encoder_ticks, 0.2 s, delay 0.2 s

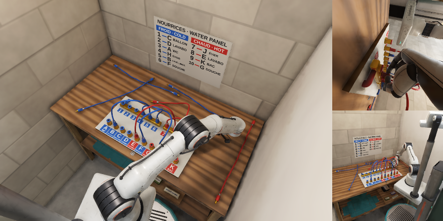R joints 40 63 71 -91 -139 9, 539 -163 70, 40 80 -44, -88 47 5, 1, tips 21 51 155, 25 81 158, 9 64 89, -14 61 79, -31 59 72. Torso joints 586. Base. Camera -89 -226 1124, 58 14 -80, 24 -97 0
2507,2766,2860,1018,471,2145,1,21,51,155,25,81,158,9,64,89,-14,61,79,-31,59,72,586,0,0,2048

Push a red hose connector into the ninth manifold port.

2507,2772,2857,1014,475,2141,0,27,74,142,30,57,143,9,64,89,-14,61,79,-30,59,72,587,0,0,2048
